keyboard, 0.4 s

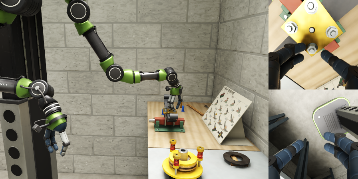R -291 418 755, -1 100 1, -83 -1 56, 36, tips 0 -26 145, 12 27 147, -12 27 147. L 272 438 1358, -3 100 -2, 78 3 63, 28, tips 0 22 145, 12 -21 146, -12 -24 146. Base. Camera 1435, 0 23 97, 100 -1 0

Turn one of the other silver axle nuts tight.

R> x10 thumb 0 4 0 index 0 -3 -1 middle 0 -3 -1 L> a1 r53 x2 middle 0 10 -1
